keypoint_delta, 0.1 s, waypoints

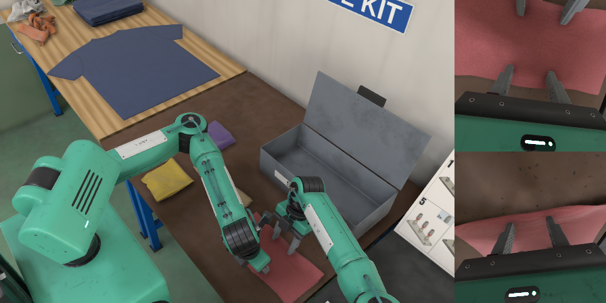R 146 993 593, -24 95 -20, 62 0 -78, 54. L 67 992 533, 24 95 20, 63 0 -78, 57. Base. Camera 1012, -1 71 70, 100 2 0

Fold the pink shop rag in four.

R501506500498499500498501500 L500504500500500500500500500 B500499500
